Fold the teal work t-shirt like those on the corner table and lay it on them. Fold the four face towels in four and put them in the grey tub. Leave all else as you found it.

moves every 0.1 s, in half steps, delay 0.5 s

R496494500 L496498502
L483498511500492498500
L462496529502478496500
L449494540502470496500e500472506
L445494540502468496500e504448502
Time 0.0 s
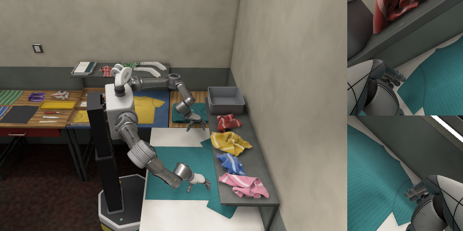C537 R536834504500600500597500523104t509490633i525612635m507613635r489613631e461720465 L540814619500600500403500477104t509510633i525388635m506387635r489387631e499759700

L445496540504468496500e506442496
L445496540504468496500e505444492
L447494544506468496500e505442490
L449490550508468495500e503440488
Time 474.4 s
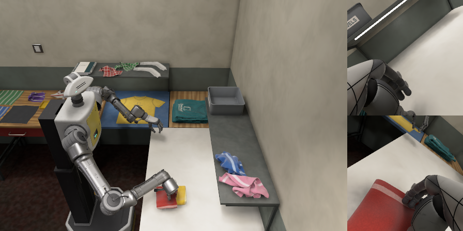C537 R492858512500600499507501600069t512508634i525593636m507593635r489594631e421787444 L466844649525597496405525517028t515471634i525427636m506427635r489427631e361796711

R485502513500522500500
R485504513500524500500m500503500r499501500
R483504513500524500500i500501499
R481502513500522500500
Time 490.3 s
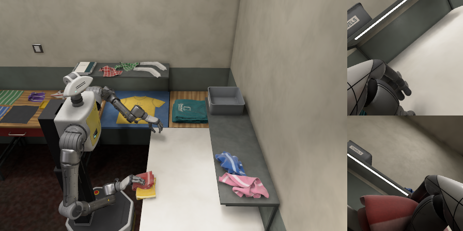C537 R447861537594534506534406503020t514521634i527556636m507559637r488561632e355831465 L466844649525597496405525517028t515471634i525427636m506427635r489427631e361796711

R537460507501500508500t505542487m499485493
R537460507500500506500t505543487
R537460509500500506500t505543487
R539460509500500506500t505543487
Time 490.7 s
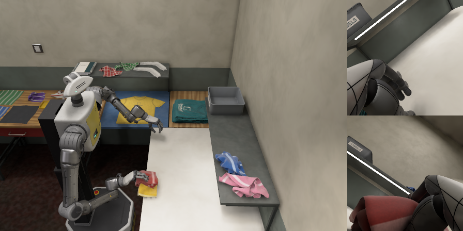C537 R454852538591541506541409503020t514521634i527556636m506558637r488560632e355829463 L466844649525597496405525517028t515471634i525427636m506427635r489427631e361796711

R537460507501500508500t505544487
R524470504t505544487e505510518
R508486501t505544486
Rt505544486
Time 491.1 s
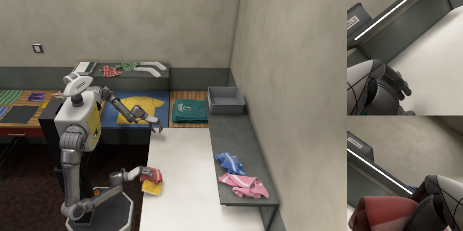C537 R463844540588546506546411504020t513520635i526555636m504557637r488559632e358830464 L466844649525597496405525517028t515471634i525427636m506427635r489427631e361796711

Rt505544486
Rt505544486
Rt505544486
Rt505544486
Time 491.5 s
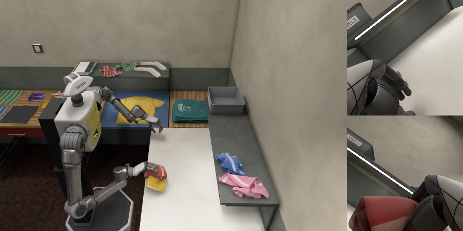C537 R469837542586550506550414504020t513519635i526555636m504557637r488559631e361832468 L466844649525597496405525517028t515471634i525427636m506427635r489427631e361796711

Rt505544486
Rt505544486
Rt505544486
Rt505544486
R508482503500500502500t505544486
R525454510500500506500t505544486
R537434517501502508500t505544486
R542428521501502508500t505544486
R541426519500500506500t505544486e555510538
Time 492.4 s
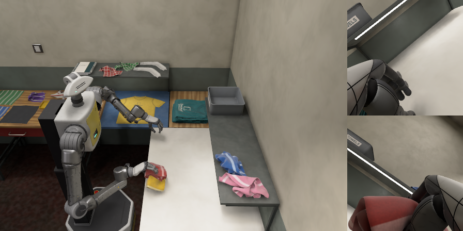C537 R469837542586550506550413504020t513519635i526555636m504557637r488559631e361832468 L466844649525597496405525517028t515471634i525427636m506427635r489427631e361796711

R541426519500500506500t505544486e566504531
R539424517501500508500t506545486e573502533
R533422518499502508500t506545486e575498535
R529420516498502506500t506545486m502486493e577494533
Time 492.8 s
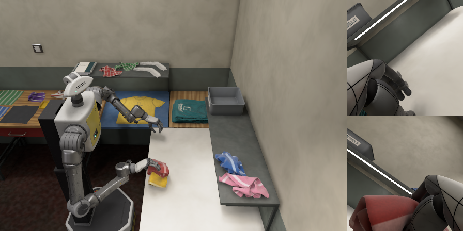C537 R474830544584553506553415504020t513519635i526555636m504556637r488559631e363834473 L466844649525597496405525517028t515471634i525427636m506427635r489427631e361796711

R525420514500500506500t506545486e578490530
R521418515500500506500t506545486e581486532
R521418513t506545486e583480536
R523418512500500504500t506545486m496486493e583476538
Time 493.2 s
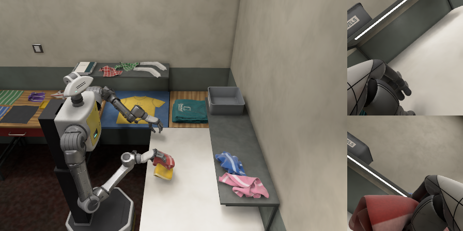C537 R484814548581558506558419504020t513519635i526554636m504556637r488559631e377836480 L466844649525597496405525517028t515471634i525427636m506427635r489427631e361796711

R523416512500500506500t506546486e585470540
R521416513498500506500t506546486e585462542
R521418513498502504500t506546486e583458542
R521418513500502504500t506546486e583452542
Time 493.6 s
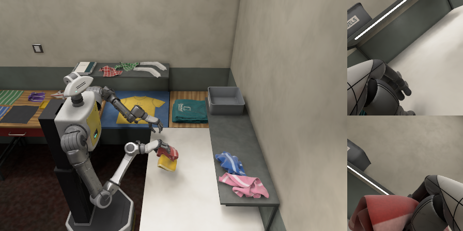C537 R490798551579562506562421504020t513519635i526554636m509556637r488559631e393834486 L466844649525597496405525517028t515471634i525427636m506427635r489427631e361796711

R523418512500500506500t506546486e592436523
R517434509t506546486e577438505
R506466502t506546485e538466499
Rt506546485e510490501
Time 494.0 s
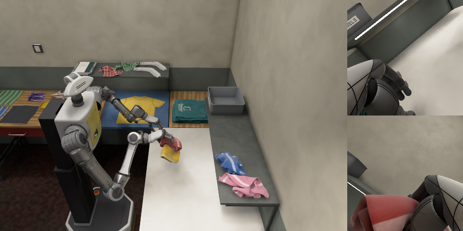C537 R496780555576564505564424505020t513519635i526554636m505556637r488558631e411827494 L467844649525597496405525517028t515471634i525427636m506427635r489427631e361796711

Rt506546486
Rt506546486
Rt506546485
R498496498t506546485 L500496498
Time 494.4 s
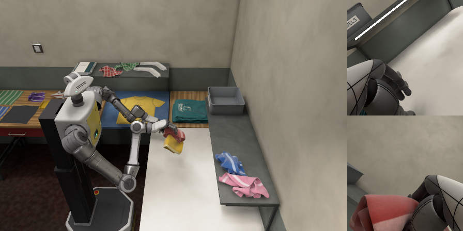C537 R501765558574567505567426505020t513519635i526554636m505556637r488558631e429815499 L467844649525597496405525517028t515471634i525427636m506427635r489427631e361796711

R498488498500502502500t506546485e502488502 L498488498e502490500
R496474496t506546486e500474502 L498474498e500476500
R496460496t506546486e500462502 L498460498e500462500
R496450496t506546485e504454504 L498448498e502454502
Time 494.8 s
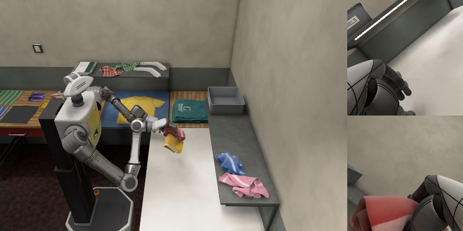C537 R501764558574567505567426505020t513519635i526554636m505556637r488558631e430814498 L466844649525597496405525517028t515471634i525427636m506427635r489427631e361796711

R498442498t506546485e508450505 L498442498e504450504
R498446498t506546485e506452504 L498446498e504452504
R498454498t506546485e500458500 L498456498e502456502
R498456498t506546485e498458500 L498456498e502456500
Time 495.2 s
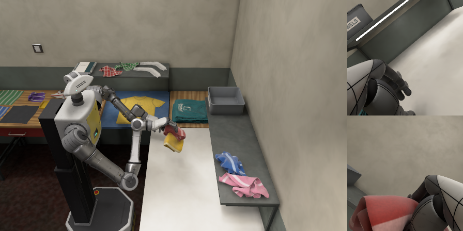C537 R501761558574567505567426505020t513519635i526554636m505556637r488558631e431811499 L467842649525597496405525517028t515471634i525427636m506427635r489427631e361793711

R498452496t506546485e500456500 L498452498e502456500
R496452496t506546485e500456500 L498452498e502456500
R496454498t506546485e500456500 L498454498e502456500
R498460498t506546485e496460498 L498460498e500458498
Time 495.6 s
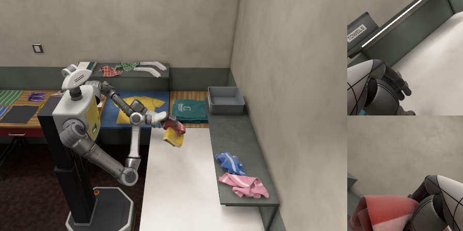C537 R501750558574567505567426505020t513519635i526554636m505555637r488558631e432801499 L466830649525597496405525517028t515471634i525427636m506427635r489427631e361783712

R498472498t506546485e492470495 L498474498e500468496
Rt506546485 L498488498
Rt506546485
R498498496502500500500t506546485
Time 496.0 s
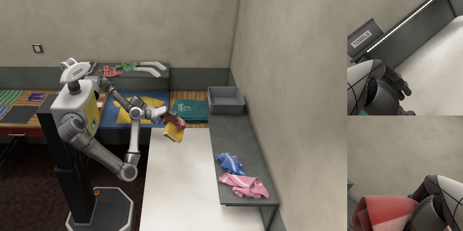C537 R501740558574567505567426505020t513519635i526554636m505555637r488558631e432791499 L466821649525597496405525517028t515471634i525427636m506427635r489427631e361773712

Rt506546485
Rt506546485
Rt506546485
Rt506546485
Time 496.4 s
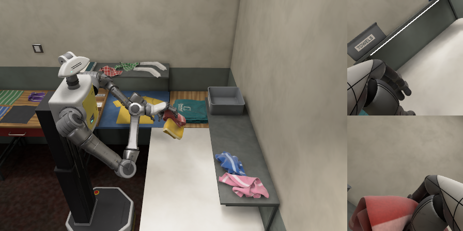C537 R501735558574567504567426505020t513519635i526554636m505555637r488558631e430785499 L466815649525597496405525517028t515471634i525427636m506427635r489427631e361767711

R498496498t506546486 B503501502
Rt506546486 B511505509
Rt506546485 B521512518
Rt506546485 B531518527
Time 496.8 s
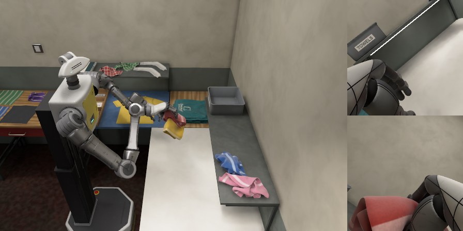C537 R501735558574567505567426505020t513519635i526554636m505555637r488558631e430785498 L467815649525597496405525517028t515471634i525427636m506427635r489427631e361767711

Rt506546485 B540523534
Rt506546485 B547526540
Rt506546486 B550528543
Rt506546486 B551529544
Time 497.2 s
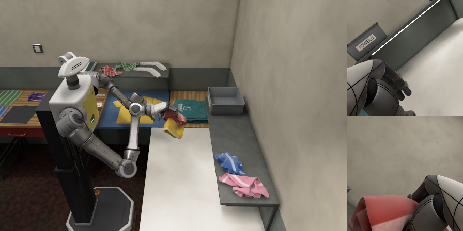C537 R502734560574567506567426505020t513519635i526554636m505556637r488558631e433785500 L467815651525597496405526516028t515471634i525427636m506427635r489427631e361767712

Rt506546486 B549529543
Rt506546486 B545526539
R494496496498498500500t506546486 B538521533
Rt506546486 B530516526
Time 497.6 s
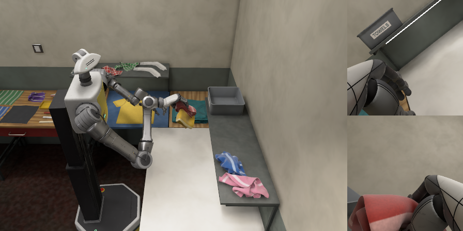C537 R520735585573567513566426512020t513519635i526554636m505556637r488558631e456785519 L476815672525597499403525507028t515471634i525427636m506427635r489427631e364767722

Rt506545486 B519511517
Rt506545485 B508505507
Rt506545486
Rt506545486
